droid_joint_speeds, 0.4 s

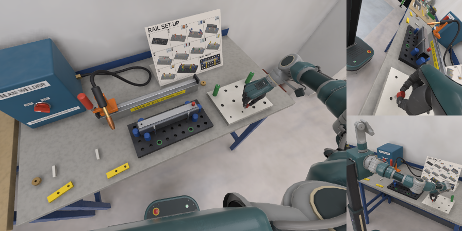R joints 57 62 -76 55 122 -80 -113, 484 -421 87, 0 -1 -100, -8 100 -1, 3, tips 15 33 124, 16 58 126, 7 44 64, -10 42 57, -22 41 51. Torso joints 846. Base. Head -9 59. Camera 120 -17 701, 50 -7 -86, -15 -99 0

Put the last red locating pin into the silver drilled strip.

[0.31, 0.28, -0.05, 0.73, -0.02, 0.01, 0.58, 1.00, 0.000, 0.000, 0.000, 0.000, 0.000, 0.000, 0.000, 0.003, -0.001, -0.002, 0.002, -0.001, 0.000, 0.000, 0.000, -0.002, 0.000, 0.000, 0.000, 0.00, 0.00]
